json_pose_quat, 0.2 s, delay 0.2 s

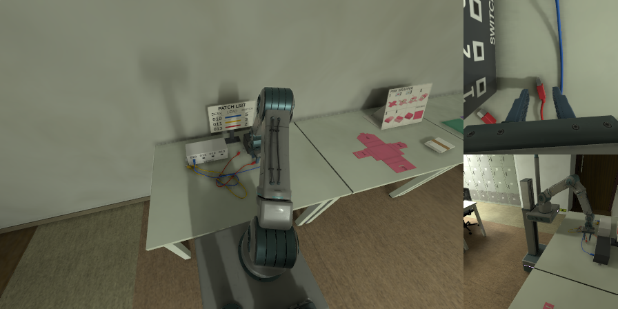R 554 -197 44, 1 -8 -100, -99 -13 0, 38. Base. Camera -2 128 813, 63 -19 -76, -29 -96 0
{"arm": {"position": [0.554, -0.197, 0.044], "rotation": [0.025, 0.752, -0.658, 0.031], "gripper": 0.038}, "base": [0.000, 0.000, 0.000]}

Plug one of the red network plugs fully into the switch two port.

{"arm": {"position": [0.555, -0.199, 0.023], "rotation": [0.023, 0.789, -0.613, 0.032], "gripper": 0.026}, "base": [0.000, 0.000, -0.001]}
